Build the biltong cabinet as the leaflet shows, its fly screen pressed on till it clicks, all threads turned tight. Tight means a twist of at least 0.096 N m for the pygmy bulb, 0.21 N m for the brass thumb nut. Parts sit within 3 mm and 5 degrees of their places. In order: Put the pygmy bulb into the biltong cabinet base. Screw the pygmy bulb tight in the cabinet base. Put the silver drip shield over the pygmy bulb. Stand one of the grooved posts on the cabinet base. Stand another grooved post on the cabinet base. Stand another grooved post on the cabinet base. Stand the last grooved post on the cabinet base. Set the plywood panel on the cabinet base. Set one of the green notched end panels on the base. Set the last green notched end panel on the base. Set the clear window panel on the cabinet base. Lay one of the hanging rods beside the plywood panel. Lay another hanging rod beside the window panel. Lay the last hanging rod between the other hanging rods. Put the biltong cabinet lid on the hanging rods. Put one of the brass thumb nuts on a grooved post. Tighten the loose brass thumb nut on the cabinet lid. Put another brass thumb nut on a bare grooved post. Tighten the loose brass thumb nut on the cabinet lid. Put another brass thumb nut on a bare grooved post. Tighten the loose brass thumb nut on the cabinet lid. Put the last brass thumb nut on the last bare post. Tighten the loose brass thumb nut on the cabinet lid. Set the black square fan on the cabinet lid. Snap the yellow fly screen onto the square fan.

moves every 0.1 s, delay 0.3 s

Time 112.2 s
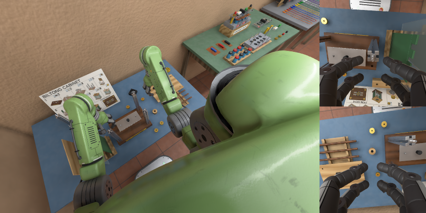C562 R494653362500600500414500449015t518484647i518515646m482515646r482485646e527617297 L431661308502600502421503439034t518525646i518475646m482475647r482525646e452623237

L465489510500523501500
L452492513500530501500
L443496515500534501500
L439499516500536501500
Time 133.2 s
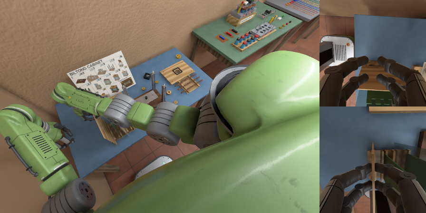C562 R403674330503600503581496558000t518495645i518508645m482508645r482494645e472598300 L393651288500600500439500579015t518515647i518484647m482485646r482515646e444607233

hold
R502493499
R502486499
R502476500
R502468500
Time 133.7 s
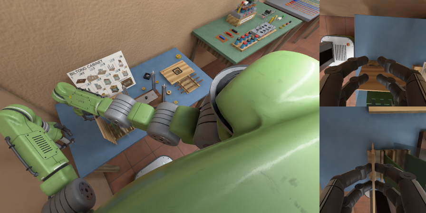C562 R403674330503600502581496558000t518495645i518508645m482508645r482494645e473598300 L393651288500600500439500579015t518515647i518484647m482485646r482515646e444607233

R502460502500502500500
R501455505500504500500
R499452509500507499500
R498452512500509499500
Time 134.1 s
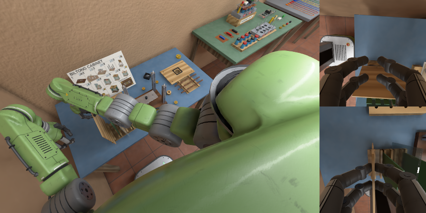C562 R403665330503600503581496558000t518495645i518508645m482508645r482494645e474596300 L393651288500600500439500579015t518515647i518484647m482485646r482515646e444607233

R500453515499512500500
R502453516499513500500
R506453518500515500500
R510454519500517500500
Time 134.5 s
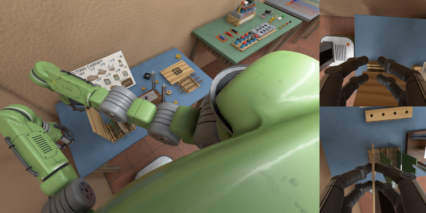C562 R402646334503600503586496550000t518495645i518508645m482508645r482494645e472587302 L393651288500600500439500579015t518515647i518484647m482485646r482515646e444607233

R516457521499517500500
R520460524499516500500
R526466526500516500500
R530470527500517500500
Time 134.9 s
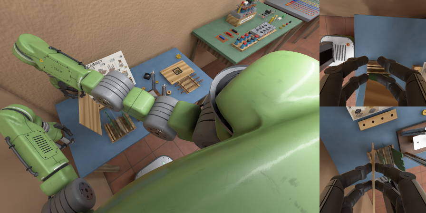C562 R404627342503600501595497530000t518495645i518508645m482508645r482494645e471575307 L393651288500600500439500579015t518515647i518484647m482485646r482515646e444607233

R534476527500517500500
R537480527499517500500
R539484528499517500500
R540486528500517500500
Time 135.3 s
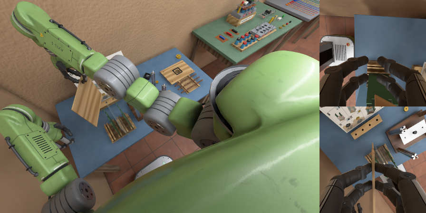C562 R413612353502600501600498506000t518495645i518508645m482508645r482494645e476567313 L393651288500600500439500579015t518515647i518484647m482485646r482515646e444607233

R541489527500517500500
R542492526500517500500
R542494526500516499500
R543496526499516499500
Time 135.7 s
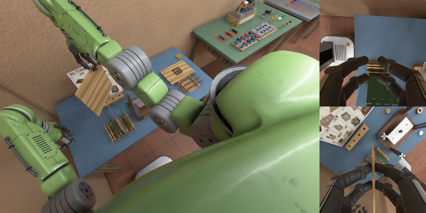C562 R428605365501600500598499481000t518495645i518508645m482508645r482494645e485564318 L393651288500600500439500579015t518515647i518484647m482485646r482515646e444607233

R543498525499517500500
R543500524500517500500
R543502523500517500500
R543503523500516500500
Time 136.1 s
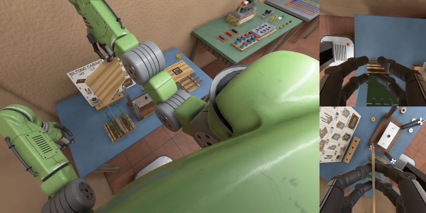C562 R446602377501600499590499457000t518495645i518508645m482508645r482494645e495563323 L393651288500600500439500579015t518515647i518484647m482485646r482515646e444607233

R542504523500516500500
R540504522501516500500
R536504520501513500500
R531504517500510500500
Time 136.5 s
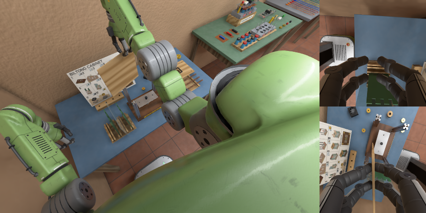C562 R463603387500600499577499436000t518495645i518508645m482508645r482494645e504565327 L393651288500600500439500579015t518515647i518484647m482485646r482515646e444607233

R524503513500508500500
R518501510500506500500
R512500506500503500500
R508500503500502500500
